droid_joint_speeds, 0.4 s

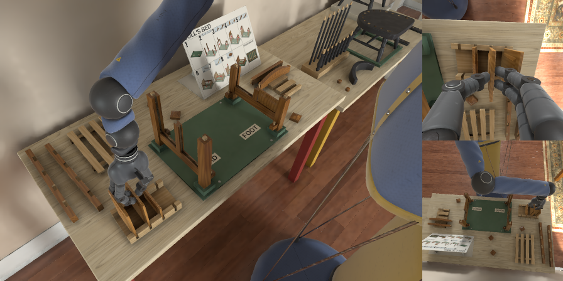R joints 79 0 -109 82 -64 -10 106, 699 219 914, 4 8 -100, 42 90 9, 5, tips 0 -16 177, 15 12 179, -15 12 179. Torso joints 940. Base. Camera 317 528 1694, 26 -59 -77, -91 -42 2

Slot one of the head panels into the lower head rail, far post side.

[0.01, 0.00, 0.01, 0.02, -0.02, 0.00, 0.01, 1.00, 0.000, 0.058, -0.029, 0.000, -0.041, -0.019, 0.000, -0.048, -0.023, 0.000, 0.000, 0.000, 0.000]
